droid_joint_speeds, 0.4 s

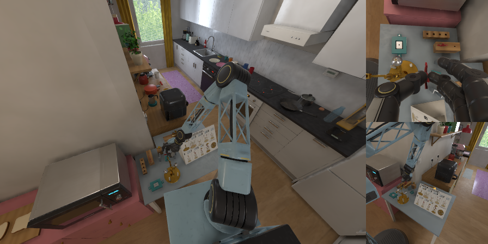R joints 25 58 34 129 -25 -5 12, 544 180 314, 9 49 -87, 98 8 15, 0, tips 0 -11 175, 30 29 184, 0 11 179, -30 33 183. Torso joints 886. Base. Camera 17 184 1237, 66 -17 -73, -25 -97 0

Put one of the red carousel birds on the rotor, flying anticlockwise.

[-0.03, 0.04, -0.04, -0.02, 0.00, -0.04, -0.01, 1.00, 0.000, 0.000, 0.000, 0.000, 0.000, 0.000, 0.000, 0.000, 0.000, 0.000, 0.000, 0.000, 0.000, 0.000, 0.000, 0.000]
